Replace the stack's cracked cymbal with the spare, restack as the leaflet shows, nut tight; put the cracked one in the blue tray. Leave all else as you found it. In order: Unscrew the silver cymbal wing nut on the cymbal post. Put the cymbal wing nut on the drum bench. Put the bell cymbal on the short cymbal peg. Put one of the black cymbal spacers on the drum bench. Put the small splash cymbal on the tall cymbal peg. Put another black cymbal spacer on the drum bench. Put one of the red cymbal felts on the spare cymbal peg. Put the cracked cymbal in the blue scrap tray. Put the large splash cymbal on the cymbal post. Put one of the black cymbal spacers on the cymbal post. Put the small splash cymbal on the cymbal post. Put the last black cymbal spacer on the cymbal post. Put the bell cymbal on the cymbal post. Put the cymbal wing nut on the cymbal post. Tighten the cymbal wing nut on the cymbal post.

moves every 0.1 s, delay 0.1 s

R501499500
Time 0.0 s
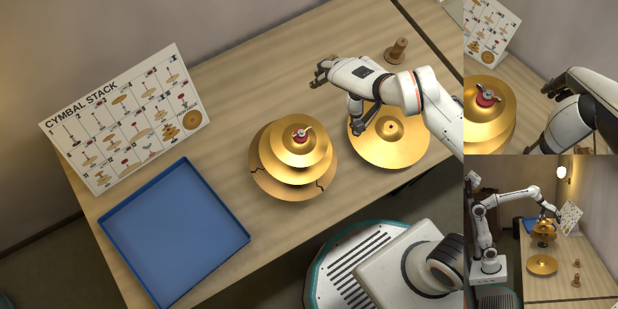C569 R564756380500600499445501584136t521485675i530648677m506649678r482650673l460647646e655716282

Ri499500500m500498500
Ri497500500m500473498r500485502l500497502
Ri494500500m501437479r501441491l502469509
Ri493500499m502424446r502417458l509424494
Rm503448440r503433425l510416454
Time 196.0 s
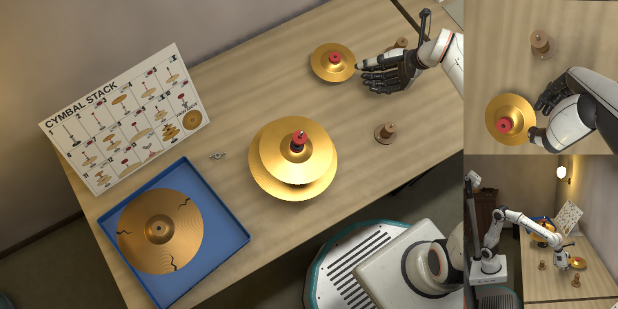C569 R604812442417553517556582514036t521538676i530595678m506595678r482596673l461599655e645720320

R511512514492512500500
R508509510495508500500
R506505506497505500500
R503501503499503500500
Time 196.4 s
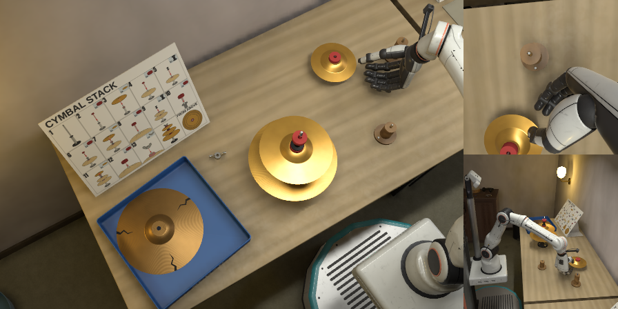C569 R609818448421556524557582497036t521538676i530595678m506595678r482596673l461599655e645724329

hold
hold
hold
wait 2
R499499498
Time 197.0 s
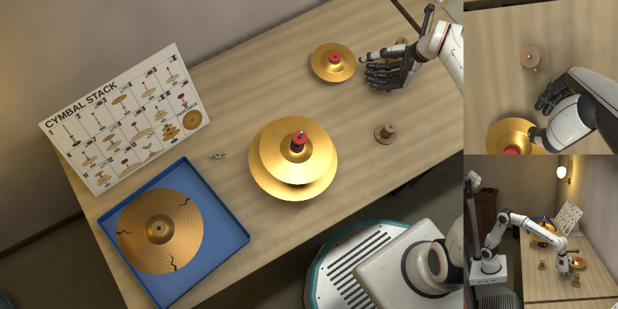C569 R609818448421556525557582495036t521538676i530595678m506595678r482596673l461599655e645724330

hold
hold
hold
R492502502
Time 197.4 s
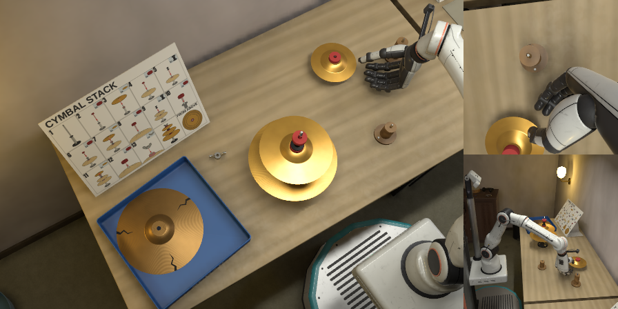C569 R609818448421556525557582495036t521538676i530595678m506595678r482596673l461599655e645724329

R482506504
R477507506
R477503506500500501500
R482499505501500506500
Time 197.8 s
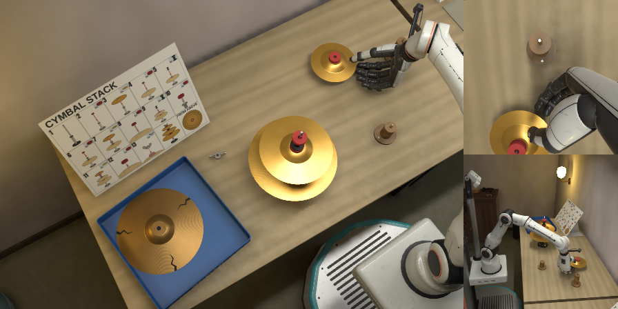C569 R601820451421556525557582496035t521538676i530595678m506593677r482596673l461599655e643726332

R487496505503500511500m500502501
R491493505504501514500m500503501
R493492503504501513500
R497493502503500510500m500501500
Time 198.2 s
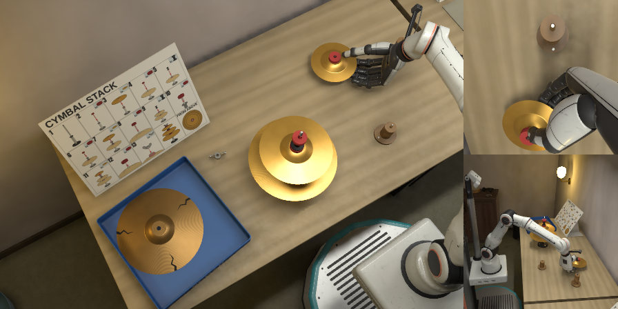C569 R595818453414543527544590498036t521538676i530595678m506596678r482596673l461599655e643726334

R499494501502500507500m500499500
R500497500
Ri500499500
hold
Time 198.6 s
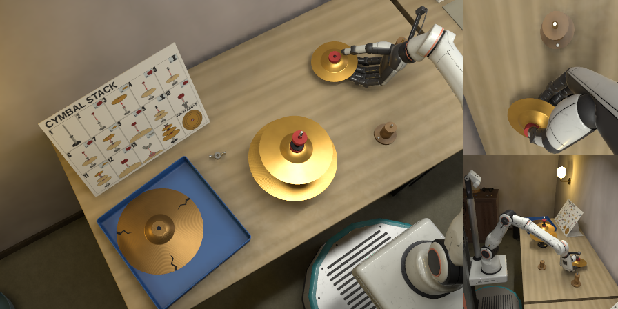C569 R594816454411535528536593500036t521538676i530596678m506595678r482596673l461599655e644726334

hold
Rt500508501
Rt503520495
Rt503521494
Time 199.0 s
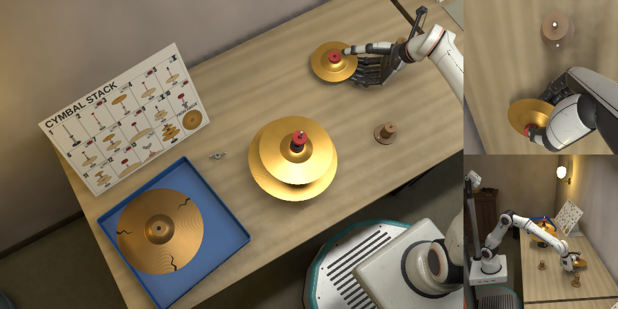C569 R594816454411535528536593500031t521543677i530595678m506595678r482596673l461599655e644726334

Rt503520493
Rt503519491
Rt504519491
Rt504518490
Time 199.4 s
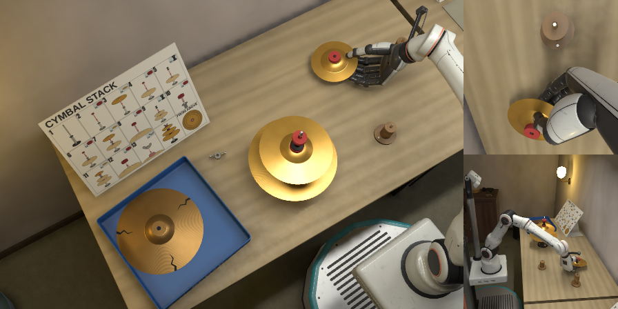C569 R594816454411535528536593500003t526571666i530595678m506595678r482596673l461599655e644726334

Rt504516490
Rt503515490
Rt502513491
hold
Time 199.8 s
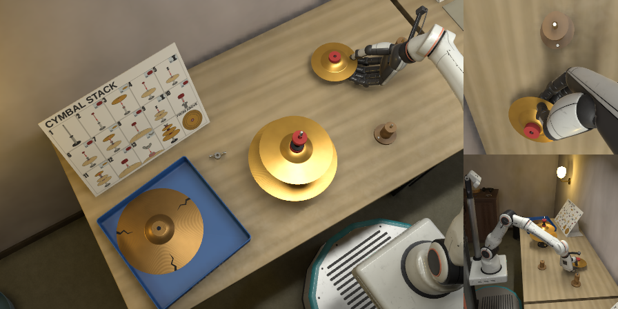C569 R594816454411535528536593500000t530586658i530599679m506596678r482596673l461599655e644726334

Rt500509494i500494499
R501499499501500501500
R501498499502500504500i500493499
R501495498502500507500
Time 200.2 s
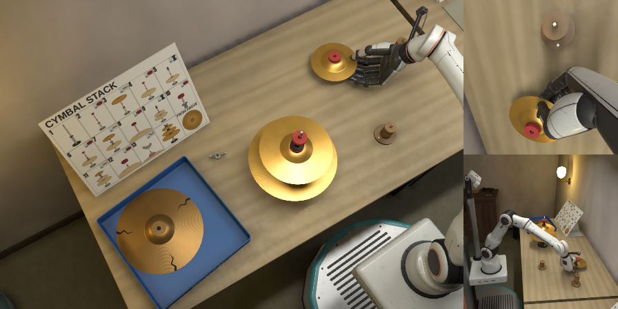C569 R594816454410533528535594501000t530588657i530600679m506597679r482597673l461599655e644726334

R501489498502500508500
R501482497503500507500
R499474493502499504500
R496467487
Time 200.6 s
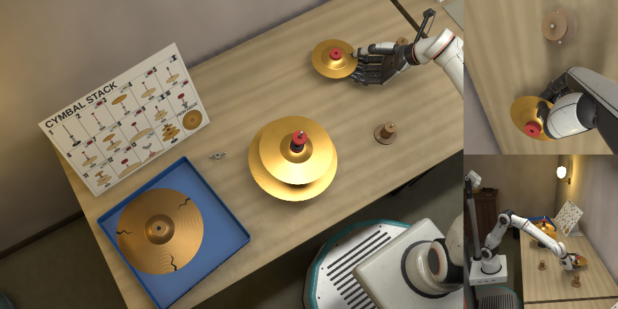C569 R594810453407523529525597505000t530588657i530601679m506597679r482597673l461599655e646725332

R489464477500497501500
R484466468500494501500
R483467465500493500500
R482466464500493500500
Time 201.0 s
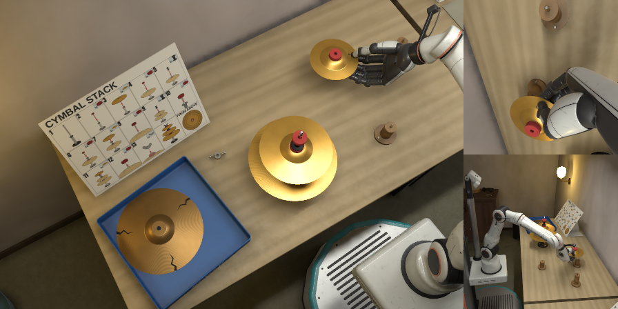C569 R589795443406522525524597506000t530588657i530601679m506597679r482597673l461599655e645721322

R482466463500493500500
R482467463500493500500
R482467463500493501500
R482466463499493501500
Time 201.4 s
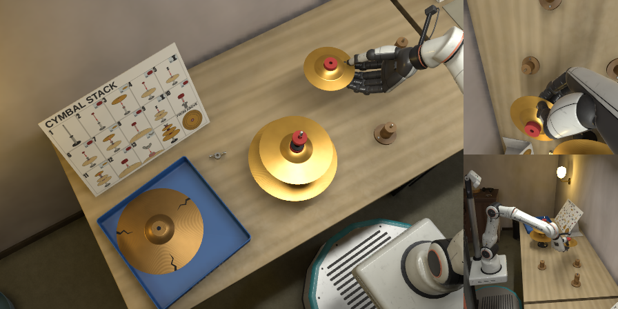C569 R581781427404523516524597508000t530588657i530601679m506597679r482597673l461599655e645717308

R482466463499493500500
R482466464500493500500
R482467464500493501500
R483467464500493501500
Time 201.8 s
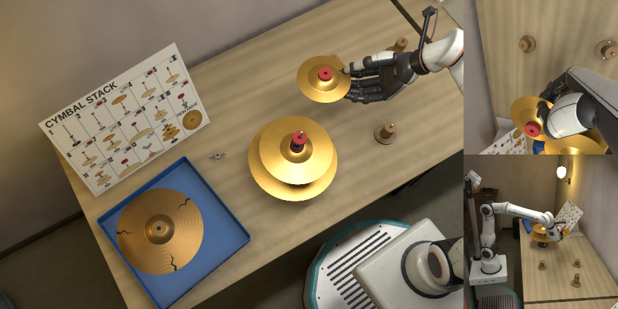C569 R573766411403523508523597510000t530588657i530601679m506597679r482597673l461599655e646715296

R482466464500493501500
R482466463500493500500
R482467463499493500500
R482468463499492501500
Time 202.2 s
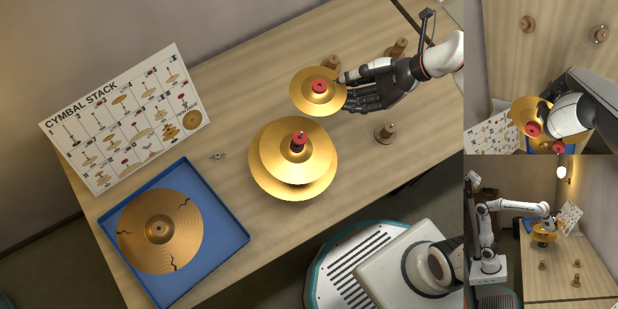C569 R565752395403523500523597512000t530588657i530601679m506597679r482597673l461599655e648715287

R481474461500491501500
R480483460500490501500
R481497463500489501500
R485509470500490500500
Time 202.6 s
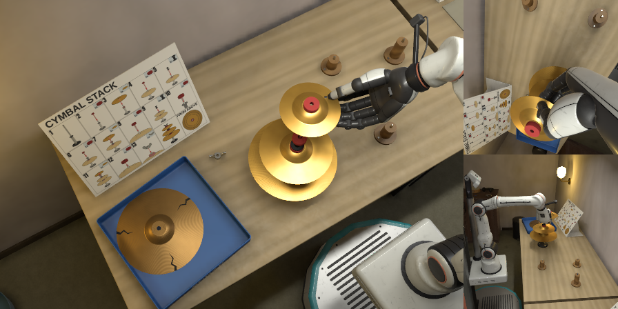C569 R556743378403522488520597515000t530588657i530601679m506597679r482597673l461599655e650716281

R490513479499492500500
R495511487499494501500
R499506495
R500502499500499500500
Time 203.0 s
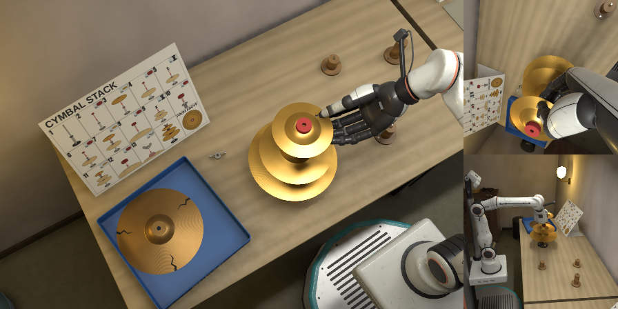C569 R552748369405522478518597516000t530588657i530601679m506597679r482597673l461599655e652716279

hold
R501499500
R501500500
R501507500501500501500
R500515500501500502500
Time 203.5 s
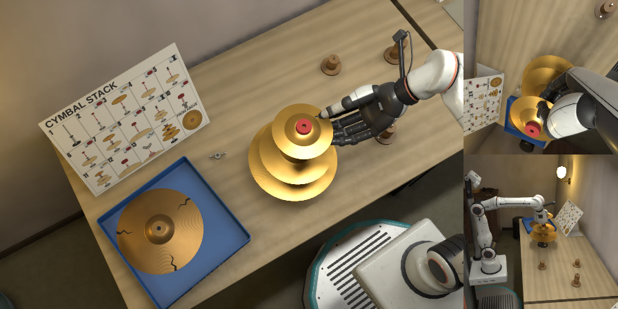C569 R552748369405522478519597516000t530588657i530601679m506597679r482597673l461599655e652716279

R500515500
R501513500500500501500
R502511500
R501511500
